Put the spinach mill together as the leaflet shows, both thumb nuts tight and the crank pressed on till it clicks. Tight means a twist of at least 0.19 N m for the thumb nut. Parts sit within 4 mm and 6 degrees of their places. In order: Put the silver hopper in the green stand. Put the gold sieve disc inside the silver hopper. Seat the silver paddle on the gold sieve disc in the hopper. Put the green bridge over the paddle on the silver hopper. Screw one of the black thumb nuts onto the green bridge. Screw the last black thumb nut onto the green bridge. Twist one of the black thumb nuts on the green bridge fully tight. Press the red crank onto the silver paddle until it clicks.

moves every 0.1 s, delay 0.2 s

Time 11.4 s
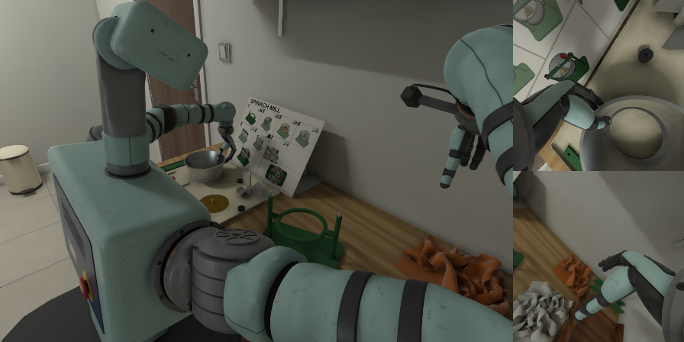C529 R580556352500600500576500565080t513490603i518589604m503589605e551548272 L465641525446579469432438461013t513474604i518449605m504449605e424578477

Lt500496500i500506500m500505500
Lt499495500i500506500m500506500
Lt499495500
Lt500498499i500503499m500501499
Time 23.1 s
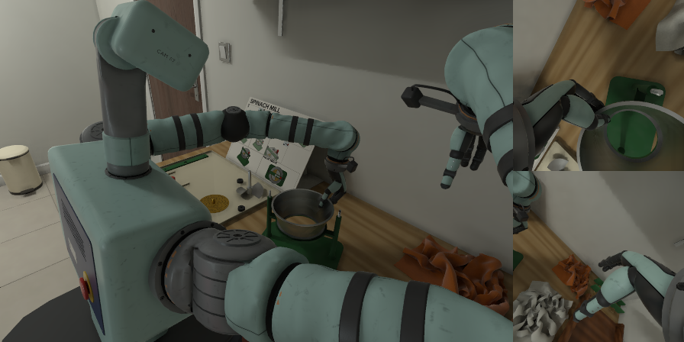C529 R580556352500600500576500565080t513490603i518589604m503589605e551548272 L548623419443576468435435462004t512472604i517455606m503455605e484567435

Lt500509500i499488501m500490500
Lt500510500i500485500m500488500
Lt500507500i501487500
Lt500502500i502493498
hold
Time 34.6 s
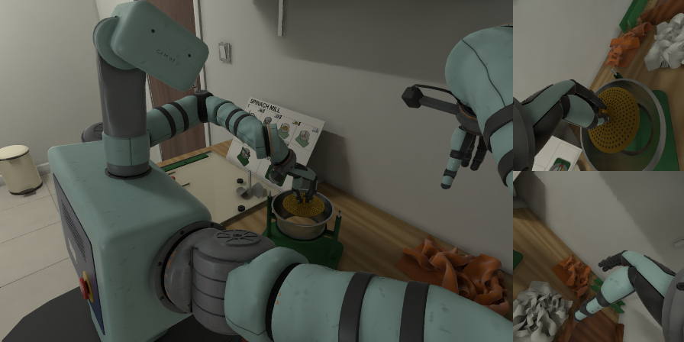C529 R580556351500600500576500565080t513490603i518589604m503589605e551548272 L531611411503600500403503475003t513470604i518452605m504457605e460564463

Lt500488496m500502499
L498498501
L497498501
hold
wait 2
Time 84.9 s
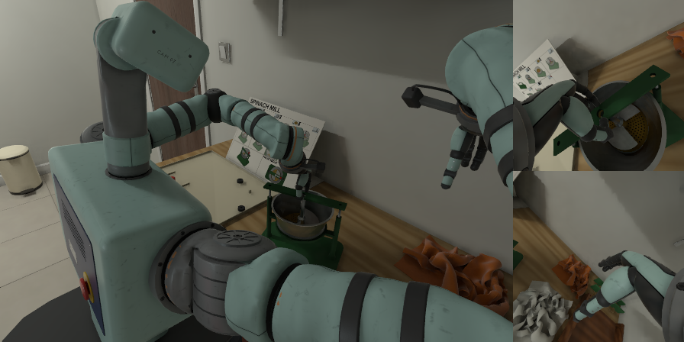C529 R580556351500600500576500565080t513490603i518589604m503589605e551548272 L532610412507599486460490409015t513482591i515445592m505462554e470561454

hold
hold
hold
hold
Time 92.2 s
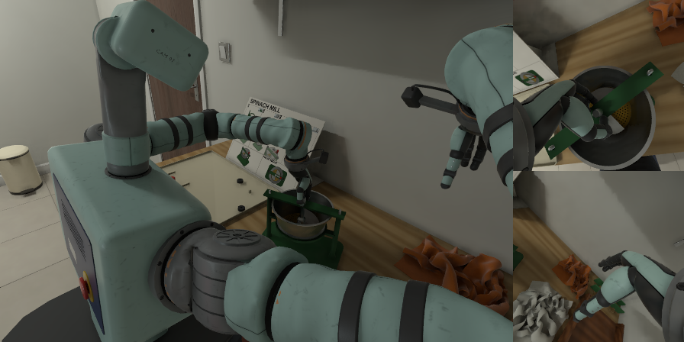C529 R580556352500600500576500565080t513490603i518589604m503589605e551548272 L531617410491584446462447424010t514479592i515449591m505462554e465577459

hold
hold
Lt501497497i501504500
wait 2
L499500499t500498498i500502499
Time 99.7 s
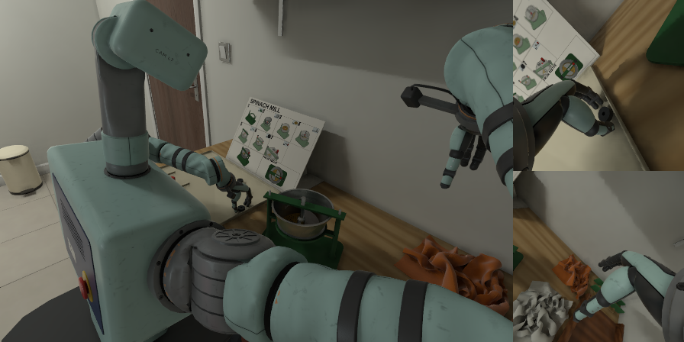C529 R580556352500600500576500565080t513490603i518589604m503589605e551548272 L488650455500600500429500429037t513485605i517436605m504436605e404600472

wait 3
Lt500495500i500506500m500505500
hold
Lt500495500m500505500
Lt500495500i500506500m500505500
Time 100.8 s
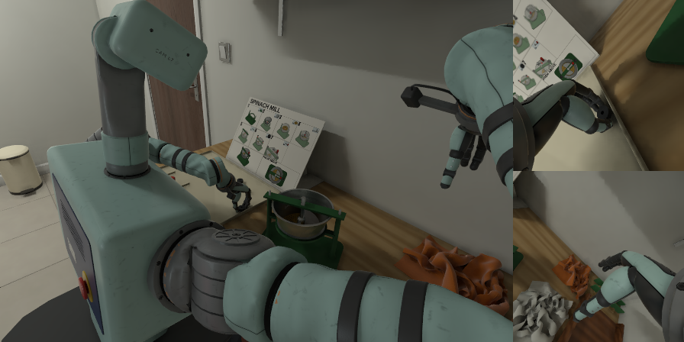C529 R580556352500600500576500565080t513490603i518589604m503589605e551548272 L488650455500600500429500429023t513479605i517444606m504444605e404600472

Li500500499m500505500
Lt500495500i500505499m500500499
L499495500t501488498i500509498m500501499
L499488500t501485497i500510497m500501498
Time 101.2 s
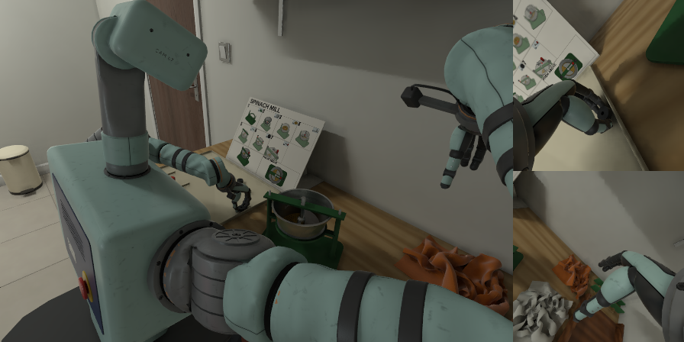C529 R580556352500600500576500565080t513490603i518589604m503589605e551548272 L488650455500600500429500429022t513481604i518445606m504448606e404600472

L499484499t501487497m500503499
L500483499i499509497
L500486500m500504499
L499492500
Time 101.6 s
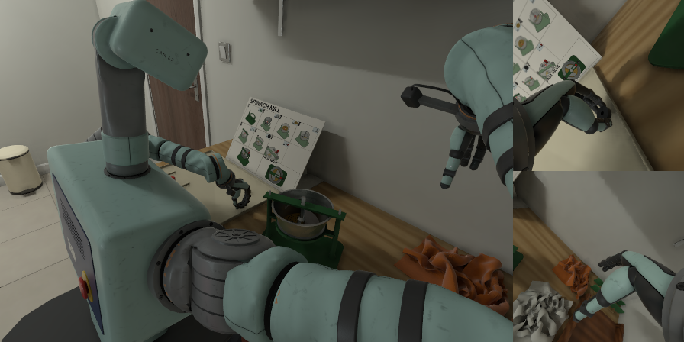C529 R580556352500600500576500565080t513490603i518589604m503589605e551548272 L488647455500600500429500429019t512478604i518447605m503448605e404598472

hold
L499498499
hold
hold
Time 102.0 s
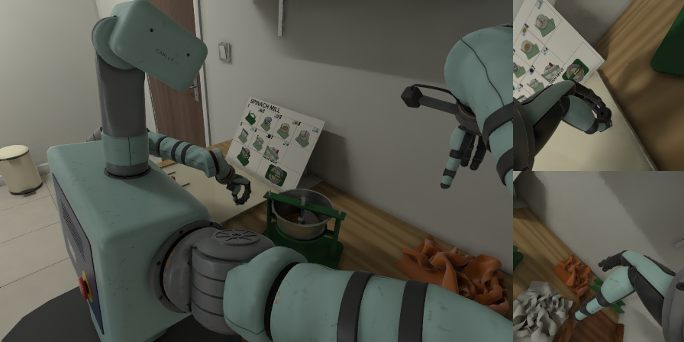C529 R580556352500600500576500565080t513490603i518589604m503589605e551548272 L488643455500600500429500429019t512479604i518447605m503448605e404596473

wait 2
L503486493
L508472486
L513463481
L516457477t502485496i500510497
L517456474t503484496i500511497
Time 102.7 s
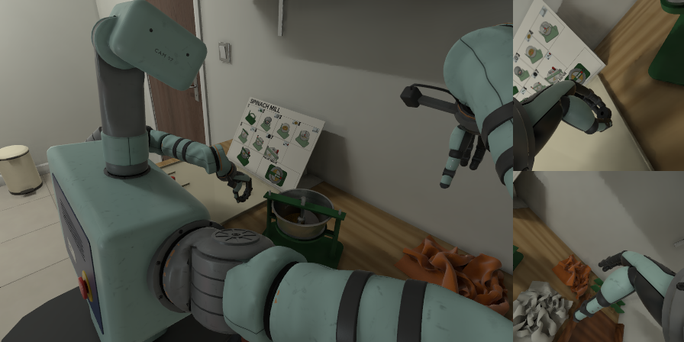C529 R580556352500600500576500565080t513490603i518589604m503589605e551548272 L490637452500600500429500429019t512479604i518447605m503448605e408594474

L517457473t503482495i499512496m501505498
L518459472
L520461469t502483495
L521468467
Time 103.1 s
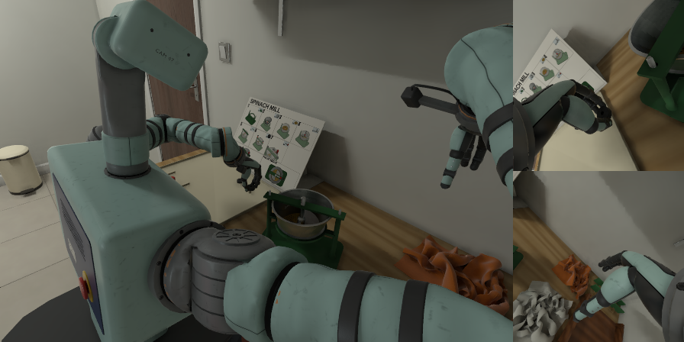C529 R580556352500600500576500565080t513490603i518589604m503589605e551548272 L497619441500600501429500429018t513478604i518447606m503448605e426584476

L521477466
L516489474
L510498485
L504501493
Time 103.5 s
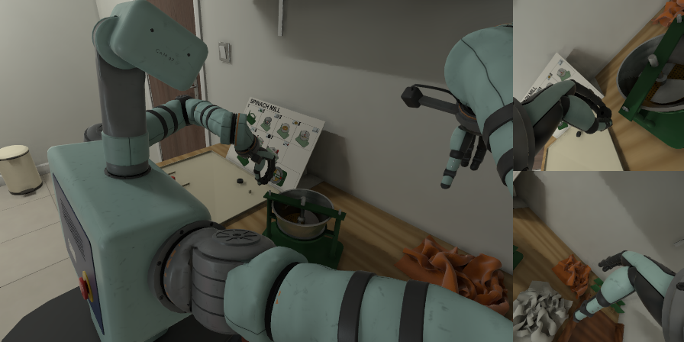C529 R580556352500600500576500565080t513490603i518589604m503589605e551548272 L507605427500600501429500429018t513478604i517447606m504448605e447568471

L500500497
hold
hold
hold
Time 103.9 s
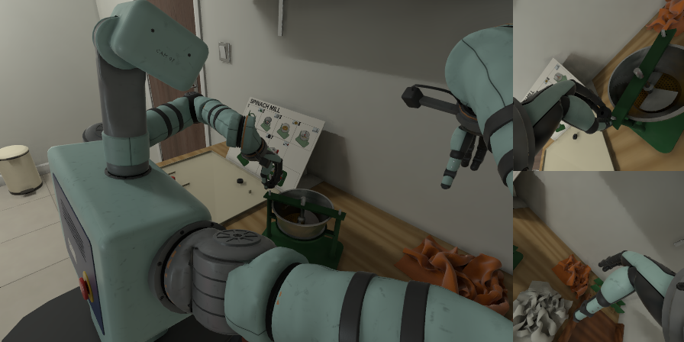C529 R580556352500600500576500565080t513490603i518589604m503589605e551548272 L510606423500600501429500429018t513478604i517447606m504448605e452566468

hold
hold
hold
hold
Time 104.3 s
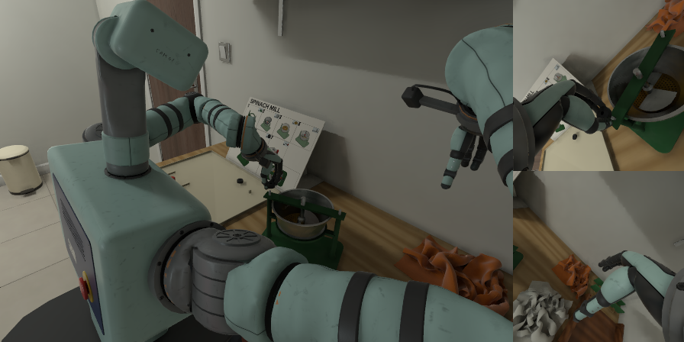C529 R580556351500600500576500565080t513490603i518589604m503589605e551548272 L510606422500600500429500429018t513478604i517447606m504448605e452566468

hold
L498499500500499500500
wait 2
L497502500500501499500
L497505500
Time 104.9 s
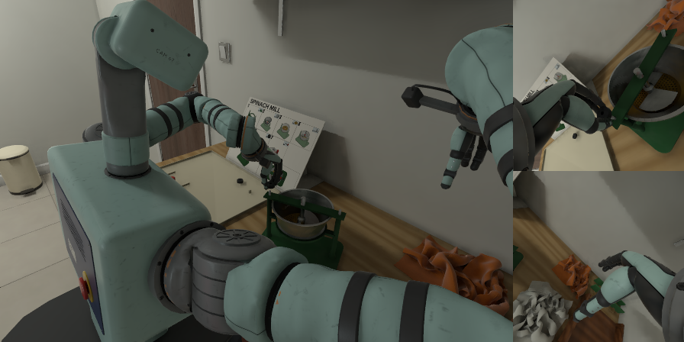C529 R580556351500600500576500565080t513490603i518589604m503589605e551548272 L510606422500600500430500429018t513478604i517447606m504448605e452566468

L498505501
L498506500e500512500
L499506500
L499505500
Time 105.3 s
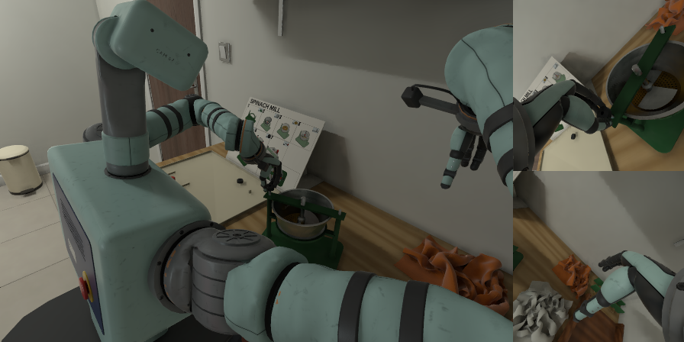C529 R580556352500600500576500565080t513490603i518589604m503589605e551548272 L510608423500600500429501429018t513478604i517447606m504448605e452568468

L498503500
hold
L498499500
hold
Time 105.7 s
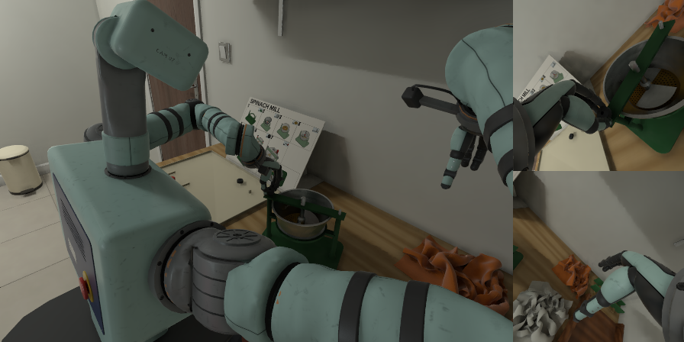C529 R580556351500600500576500565080t513490603i518589604m503589605e551548272 L510611423500600500429501429018t513478604i517447606m504448605e452572468

Lt500483495i500513496m500504498
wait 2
L498499499499521500500
L498499499499542500500t500489497i499510497m500503499
L497499500500548499500t503487497m500505499e466558503
L497499500500548499500t503486496i499512496m500505498
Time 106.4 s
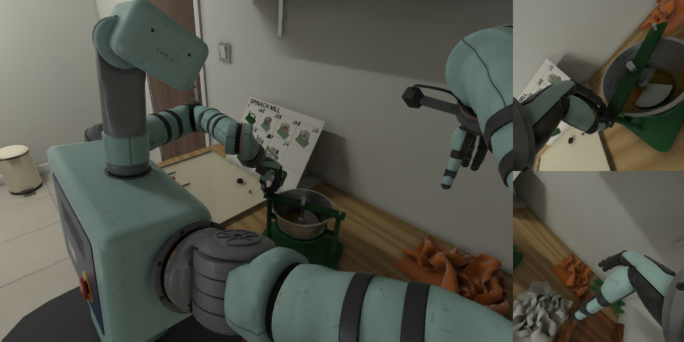C529 R580556351499600500576500565080t513490603i518589604m503589605e551548272 L510611422500600500420500440018t511477604i518447606m504447605e449577470

L497499500500549499500t502484495i499513495m500506498e477537496
L498499500500549499500i499514495
L498500500500548500500t500485496e496518493
L497499500499549500500
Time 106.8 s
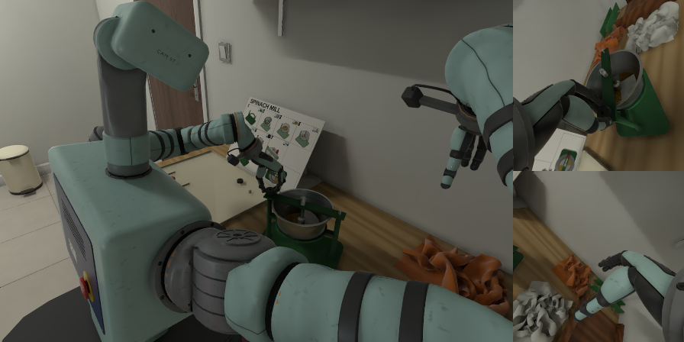C529 R580556352500600500576500565080t513490603i518589604m503589605e551548272 L510610422500600500400500509018t513477604i518446606m503447605e436597470

L497499501499549500500e513505494
L498499501500549500500
L498499501500549500500
L498499501500549500500e528486493
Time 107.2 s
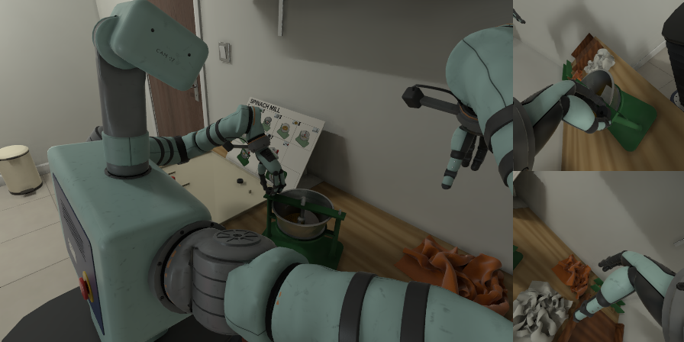C529 R580556351500600500576500565080t513490603i518589604m503589605e551548272 L510611422500600500433500574018t512477604i518446606m503447605e438602467

L498499501500548500500
L498499501500545500500
L498499501500528500500
hold
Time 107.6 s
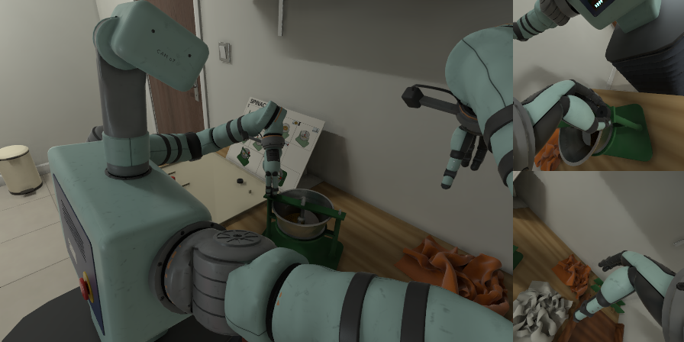C529 R580556351500600500576500565080t513490603i518589604m503589605e551548272 L509611422500600499501501600018t512477604i518446606m503447605e449596465

Lt503485495
hold
hold
Lt502489497i499511497m501505498
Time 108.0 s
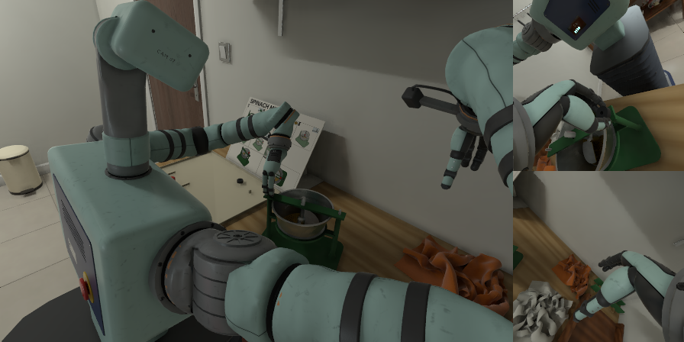C529 R580556351500600500576500565080t513490603i518589604m503589605e551548272 L509611422500600499526501597018t512477604i518446606m503447605e453592464

Lt501496499i500504499m500502499
Lt500501500i500499500m500499500
Lt500501500i500499500m500499500
Lt500502500i500498500m500498500
L499499501500500500500t500502500i500498500m500498500
Lt500505500i500494499m500493499
Li499493499m500492499
Lt501503500
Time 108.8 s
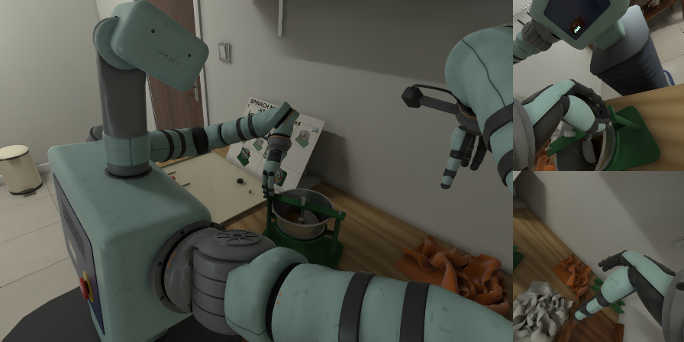C529 R580556352500600500576500565080t513490603i518589604m503589605e551548272 L509611423500600499526501597023t512479604i519443606m503444606e454592464

Li499498500m501497500
L498498500500497500500m501500500
L498498500500480500500i500501500e489513502
L498499500500461500500
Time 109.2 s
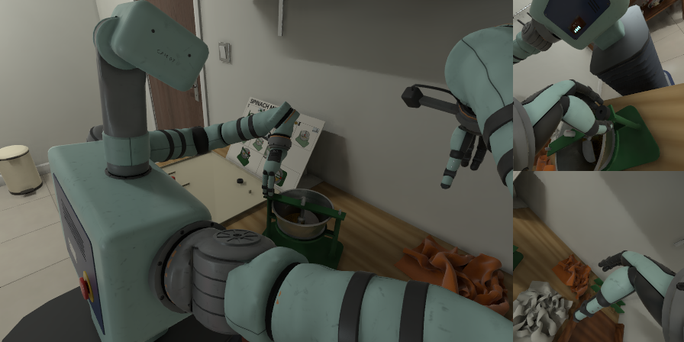C529 R580556352500600500576500565080t513490603i518589604m503589605e551548272 L510611423500600499526501597034t512483604i518437605m503437605e454592464

L498499500500453500500
L499498500500452500500e473517505
L499498500500451500500
L499499500500451499500e477507505
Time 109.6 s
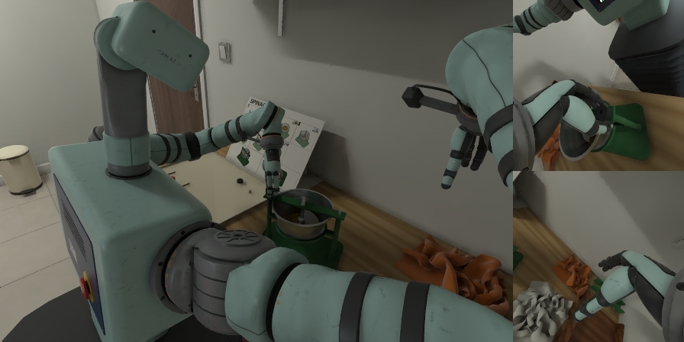C529 R580556352499600500576500565080t513490603i518589604m503589605e551548272 L509611423499600500477500597033t512483604i518438605m504437605e445598466

L499499500500452499500
L499499500500452500500e490494506
L498499500500452500500
L498498500500452500500e508480505
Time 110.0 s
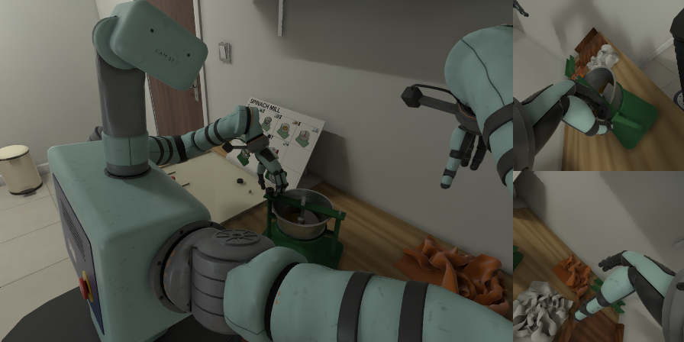C529 R580556352500600500576500565080t513490603i518589604m503589605e551548272 L510611423500600500416500555033t512483604i518438605m504437605e435601469

L499498499500452499500
L499498499500452499500
L499498500500454500500
L499498500500459500500
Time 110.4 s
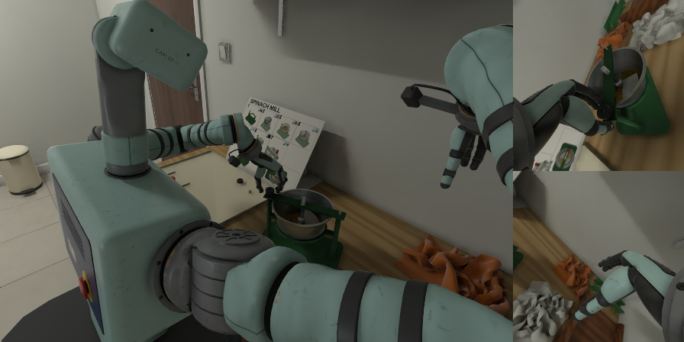C529 R580556352500600500576500565080t513490603i518589604m503589605e551548272 L509611423500600500401500484033t512483604i518438605m504437605e439592471

L499497500500473500500
L499497500500487500500
Le504498498
hold
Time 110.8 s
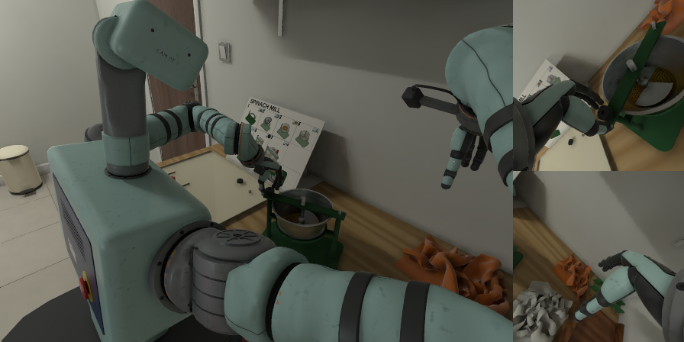C529 R580556351500600500576500565080t513490603i518589604m503589605e551548272 L510611423500600500426501433033t512483604i518438605m504437605e450573469

hold
hold
hold
hold
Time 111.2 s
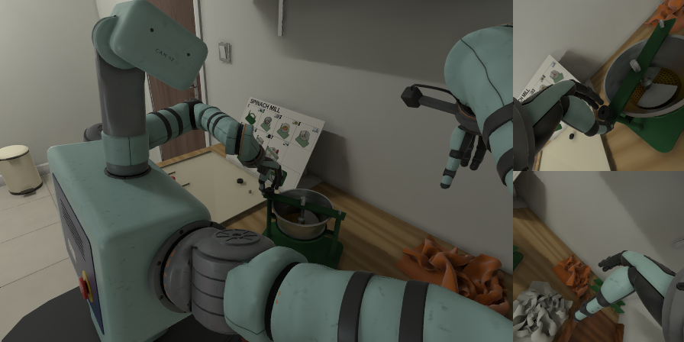C529 R580556352500600500576500565080t513490603i518589604m503589605e551548272 L509611423500600500429500430033t512483604i518438605m504437605e451572469

Lt500498500i500502500m500502500
Lt500496500i500504500m500504500
Li500504500
Lt500496500i500504500m500504500
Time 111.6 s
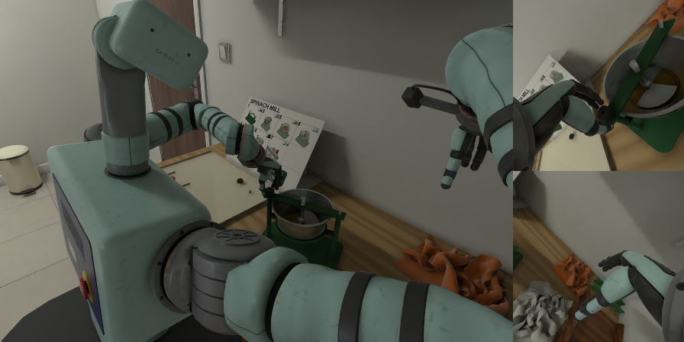C529 R580556351500600500576500565080t513490603i518589604m503589605e551548272 L510611423500600500429500430032t512483604i518438605m504438605e451572469

Lt500499500i500504500m500504500
Lt500502500i500504500m500504500
Lt500502500i500504500m500504500
Li500505500m500504500
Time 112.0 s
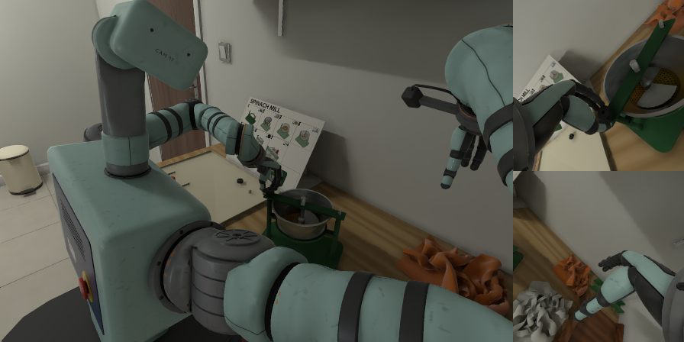C529 R580556351500600500576500565080t513490603i518589604m503589605e551548272 L510611423500600500429500430024t513480604i518443605m504443605e451572469

Li500499500m500504500
Li500499500m500504500
L498499499500503500500m500504500
L498499499499520500500m500504500
L498499499499539500500t501496500i500503500m500500499
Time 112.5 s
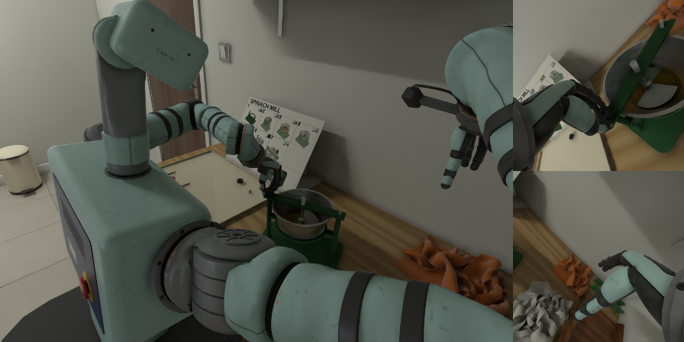C529 R580556352500600500576500565080t513490603i518589604m503589605e551548272 L510611423500600500429500430023t512482604i518444605m504448605e451572469

L498499500500547499500t501490498i500506498m500502498e468557503
L499499499500548499500t501486497i499510497m500503498
L499499498500549499500t501488497e479537495
L499499498500549499500t501489497i499510497m500504499
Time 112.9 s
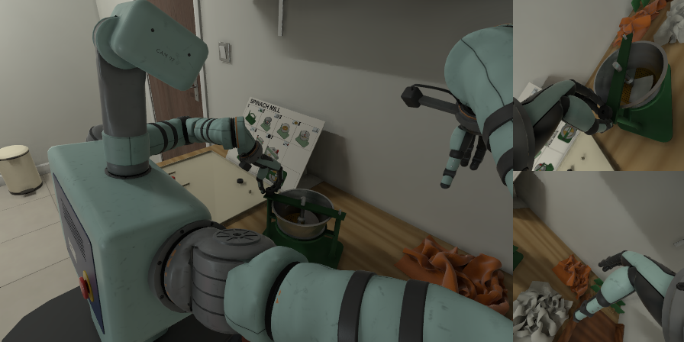C529 R580556352500600500576500565080t513490603i518589604m503589605e551548272 L510611423499600500404499472020t513479604i518444606m504449605e441589471

L499499498500548500500e497518493
L498499498500548500500
L498499498499549500500e514505493
L498499498499549500500
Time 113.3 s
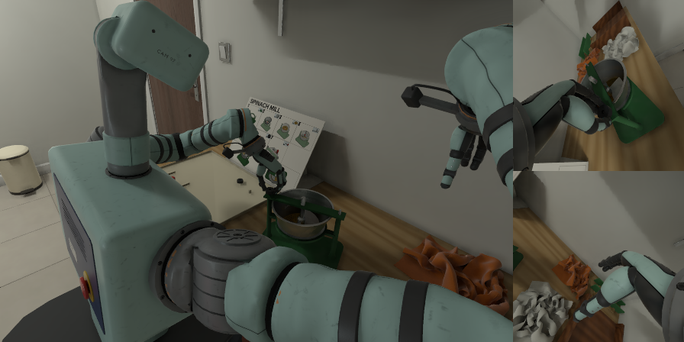C529 R580556352500600500576500565080t513490603i518589604m503589605e551548272 L510611423499600500410499544017t513477604i517445605m503449605e436601469

L498499498500549500500
L497498499501548500500e529487493
L497498499501548500500
L497499499501545500500
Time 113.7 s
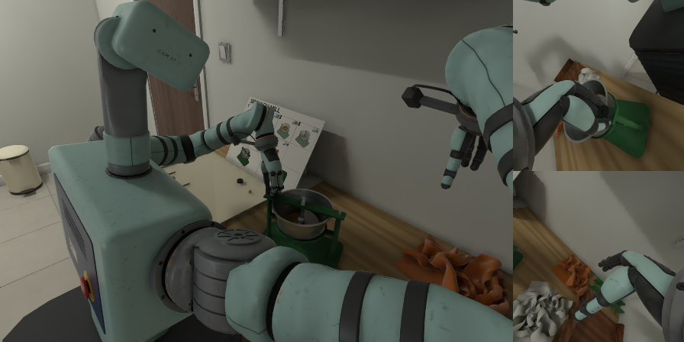C529 R580556352500600500576500565080t513490603i518589604m503589605e551548272 L510611422499600499464500593017t512477604i517445605m503450605e443600466

L497498500501528500500
hold
hold
Lt501491498i500507498
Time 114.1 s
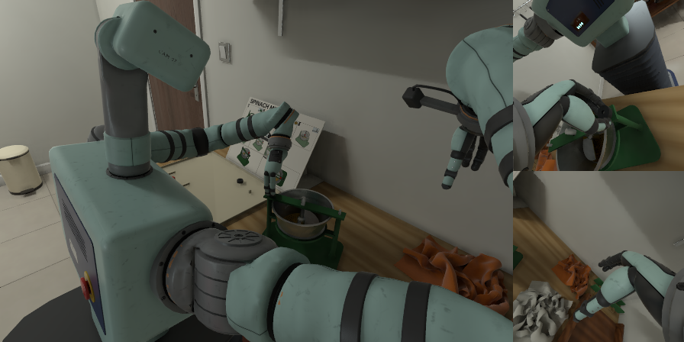C529 R580556351499600500576500565080t513490603i518589604m503589605e551548272 L510611422500600500524501597017t512478604i517446605m503450605e454593464

Lt500497500i500502500m500501500
Lt500501500i500499500m500499500
Lt500501500i500499500
Lt500502500i500498500m500498500
Lt500502500i500498500m500497500
L498499501500500500500t501505500i500495500m500492500
Li500495500m501489500
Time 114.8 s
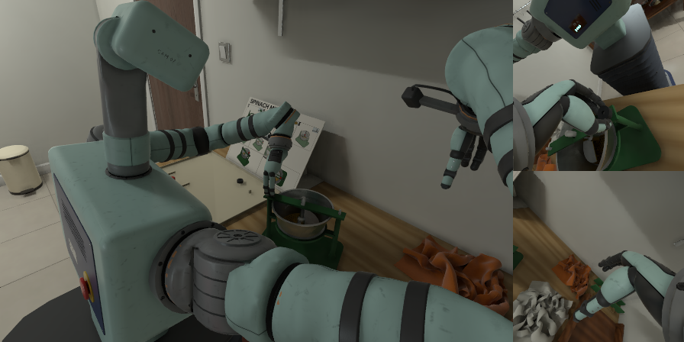C529 R580556351500600500576500565080t513490603i518589604m503589605e551548272 L510611422500600500525500597021t512480604i517444605m503448605e454592464

Lt501502500
Lm501496500
L499499499500497500500
L499499499501480500500
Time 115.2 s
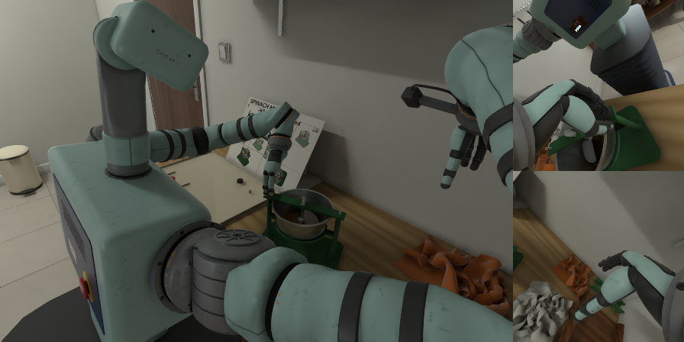C529 R580556352500600500576500565080t513490603i518589604m503589605e551548272 L510611422500600500525500597033t513484604i517439605m503438605e454592464

L498499501501461500500e478520505
L498498501500453500500
L498499501499452499500
L498499501500452499500e474512505
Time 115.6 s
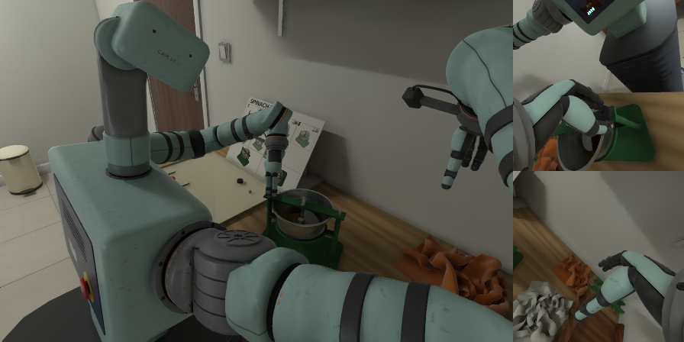C529 R580556351499600500576500565080t513490603i518589604m503589605e551548272 L510611422499600501494499600033t513484604i517438605m504438605e449597465

L499499500500452500500
L499499500500452500500e483500506
L499499500500452499500
L499498500500452499500e498487506
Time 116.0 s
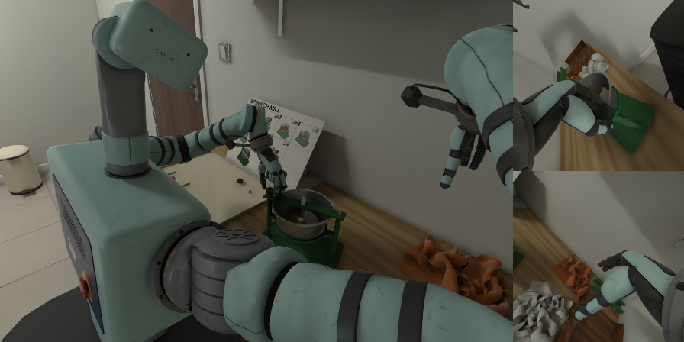C529 R580556352500600500576500565080t513490603i518589604m503589605e551548272 L510611423499600500428499569033t513484604i517438605m504438605e437601468

L498498500500452500500
L498499500500452500500e518472503
L499498500500452499500
L499498499500454499500
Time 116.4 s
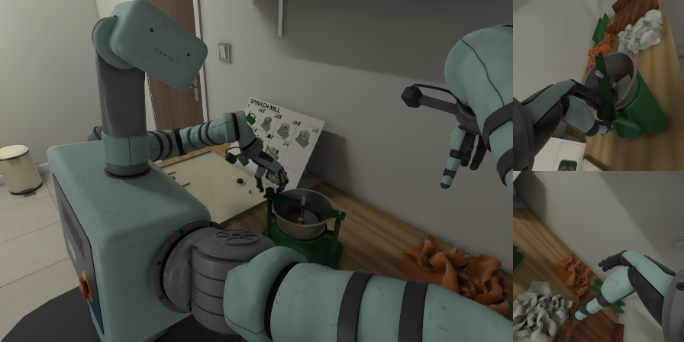C529 R580556352500600500576500565080t513490603i518589604m503589605e551548272 L510611423499600500400499502033t513483604i517438605m504438605e437594471

L499498500500459500500
L499497500500473500500
L498497500500487500500
L497498500500495500500
